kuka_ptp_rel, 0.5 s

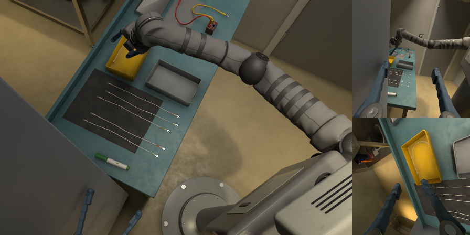R joints 72 4 -61 58 72 -88 -37, 765 25 165, 50 19 -85, -80 -27 -53, 60. L joints -21 21 60 135 -90 107 -80, 290 319 291, 54 -84 -7, -84 -54 1, 124. Camera 209 253 1075, 23 -25 -94, -56 -83 8

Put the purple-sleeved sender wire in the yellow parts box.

END
